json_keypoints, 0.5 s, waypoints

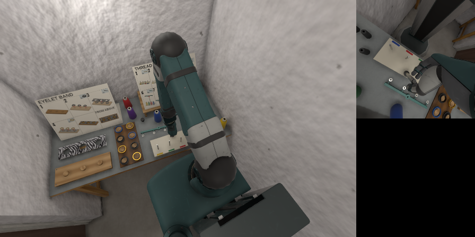R 433 -27 154, 58 -16 -80, -77 22 -60, 26, tips 15 27 124, 21 68 125, 4 68 125. Base. Camera 1 143 1021, 46 -23 -86, -44 -90 0
{"arm": {"points": [363.3, -7.5, 250.2, 450.3, -32.3, 168.0, 414.9, -22.3, 140.4], "thumb": [15.0, 26.8, 124.0], "index": [21.2, 67.8, 125.5], "middle": [3.8, 67.8, 125.3]}, "base": [0.0, 0.0, 0.000]}

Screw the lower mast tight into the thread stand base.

{"arm": {"points": [363.0, -7.7, 249.9, 447.6, -31.8, 165.9, 417.2, -23.1, 142.1], "thumb": [15.0, 25.9, 124.0], "index": [21.2, 58.5, 125.6], "middle": [3.8, 59.4, 125.4]}}
